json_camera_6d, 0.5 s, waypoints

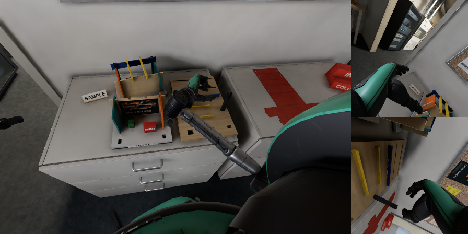R 133 -95 607, 87 5 48, -28 -76 58, 39, tips 15 20 124, 24 74 125, 6 74 125, -10 40 66, -22 40 59. L -395 -6 343, 33 -53 78, 94 23 -24, 96, tips 15 12 123, 21 -106 124, 4 -106 125, -13 -107 122, -28 -104 102. Base. Head -26 50. Camera 1318, 4 -58 -81
{"right": {"position": [0.133, -0.095, 0.607], "rotation": [-0.397, 0.644, 0.654, -0.282, -0.763, 0.581], "gripper": 0.039, "thumb": [0.015, 0.020, 0.124], "index": [0.024, 0.074, 0.125], "middle": [0.006, 0.074, 0.125], "ring": [-0.010, 0.040, 0.066], "little": [-0.022, 0.040, 0.059]}, "left": {"position": [-0.395, -0.006, 0.343], "rotation": [0.055, -0.815, -0.576, 0.943, 0.232, -0.239], "gripper": 0.096, "thumb": [0.015, 0.012, 0.123], "index": [0.021, -0.106, 0.124], "middle": [0.004, -0.106, 0.125], "ring": [-0.013, -0.107, 0.122], "little": [-0.028, -0.104, 0.102]}, "base": [0.000, 0.000, 0.000], "head": [-0.457, 0.868]}

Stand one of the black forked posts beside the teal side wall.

{"right": {"position": [0.195, -0.090, 0.661], "rotation": [-0.410, 0.572, 0.710, -0.140, -0.809, 0.571], "gripper": 0.039, "thumb": [0.015, 0.019, 0.124], "index": [0.024, 0.074, 0.125], "middle": [0.006, 0.074, 0.125], "ring": [-0.010, 0.041, 0.066], "little": [-0.021, 0.040, 0.058]}, "left": {"position": [-0.395, -0.006, 0.343], "rotation": [0.055, -0.815, -0.576, 0.943, 0.232, -0.238], "gripper": 0.096, "thumb": [0.015, 0.012, 0.123], "index": [0.021, -0.106, 0.124], "middle": [0.004, -0.106, 0.125], "ring": [-0.013, -0.107, 0.122], "little": [-0.028, -0.104, 0.102]}, "base": [0.000, 0.000, 0.000], "head": [-0.457, 0.868]}
